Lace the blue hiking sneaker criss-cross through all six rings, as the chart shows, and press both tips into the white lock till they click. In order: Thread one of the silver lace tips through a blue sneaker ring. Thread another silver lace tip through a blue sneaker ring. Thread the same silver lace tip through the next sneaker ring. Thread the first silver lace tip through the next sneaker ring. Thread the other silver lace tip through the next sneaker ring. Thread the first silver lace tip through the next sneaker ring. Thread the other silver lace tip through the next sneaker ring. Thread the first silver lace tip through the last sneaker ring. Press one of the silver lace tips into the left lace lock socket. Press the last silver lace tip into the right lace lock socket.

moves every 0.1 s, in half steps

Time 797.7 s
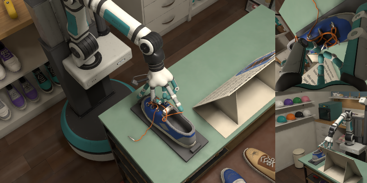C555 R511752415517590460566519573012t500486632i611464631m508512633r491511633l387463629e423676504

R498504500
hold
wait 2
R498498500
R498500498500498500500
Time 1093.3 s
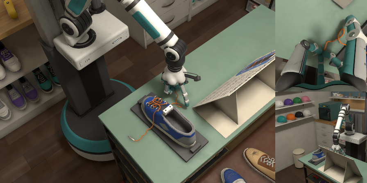C555 R522772443499600498404498473003t500491633i594469643m507507633r493508633l406469643e453649488

R502480498492422504500
R504478498492406506500
R504478498493400510500
R504478498493402512500
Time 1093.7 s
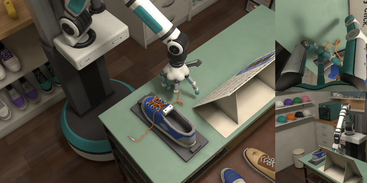C555 R523768443497600492438491422003t500491633i594469643m507507633r493508633l406469643e452647490

R504478498493404512500
R504478498495406514500
R502478500495406516500
R502480500495408518500
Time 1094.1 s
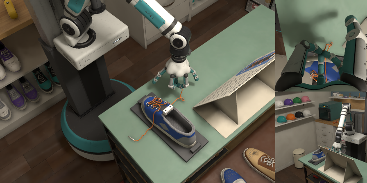C555 R525763442495598483516484403003t500491633i594469643m507507633r493508633l406469643e451646492

R504480498495408520500
R506478498495408522500
R504478498497408522500
R502478498497408524500
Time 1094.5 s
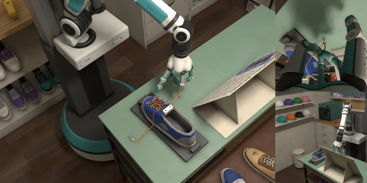C555 R526758441493597476578490438003t500491633i593469643m507507633r493508633l406469643e451646494

R502478498497408528500
R504478500498406530500
R504478500498404532500
R504478498498406534500
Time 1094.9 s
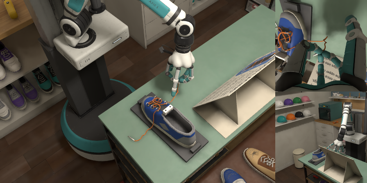C555 R527754441491594468599512506003t500491633i593469643m507507633r493508633l406469643e451645496

R504478498500410536500
R502480498500412536500
R502480498500412536500
R502478498500414540500
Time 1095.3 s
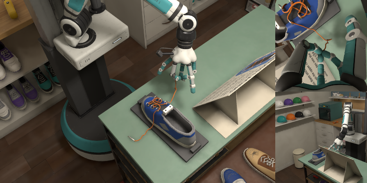C555 R528750440489592462573534560003t500491633i593469643m507507633r493508633l406469643e451645497

R502478494498416540500
R497478484496418538500
R491474476492420538500
R488472471488424541500
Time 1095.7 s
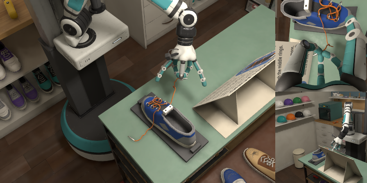C555 R528744436489586450503551586003t500491633i593469643m507507633r493508633l406469643e450644499

R486474467486426541500
R486474463486424545500
R486472461485424551500
R486472463483428551500
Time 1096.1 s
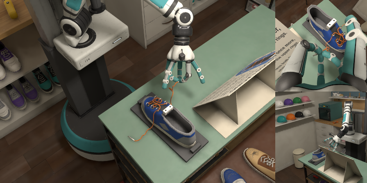C555 R526739428492578437446549568003t500491633i593469643m507507633r493508633l406469643e446643499

R486474465481432551500
R486474465479438551500
R486478465479444549500
R482484467472454536500
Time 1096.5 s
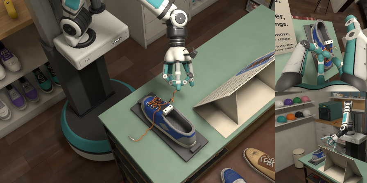C555 R524733418499563422405524520003t500491633i593469643m507507633r493508633l406469643e443641500

R480490467467464518500
R478498469464472504500
R478504471464476494500
R480506471463476490500
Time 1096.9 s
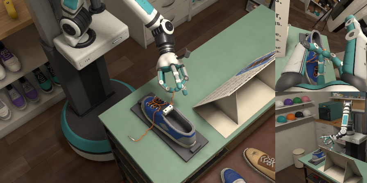C555 R520733411516540410403523493003t500491633i593469643m507507633r494507633l406469643e440640500

R480506471461476490500
R478506469460476492500
R478506469460478492500
R483508475470482492500
